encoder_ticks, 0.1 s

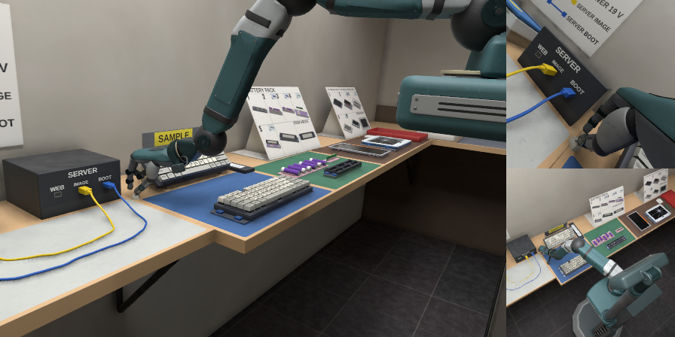R joints -19 76 82 -40 0, 718 238 848, 41 14 -90, 86 28 43, 0, tips 15 37 124, 16 58 126, 7 43 74. Torso joints 770. Camera -23 775 1138, 56 -79 -25, -80 -59 6
1836,2911,2979,1589,2051,0,15,37,124,16,58,126,7,43,74,770

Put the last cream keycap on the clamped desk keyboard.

1833,2903,3005,1577,2046,7,15,29,126,16,58,126,7,43,74,770
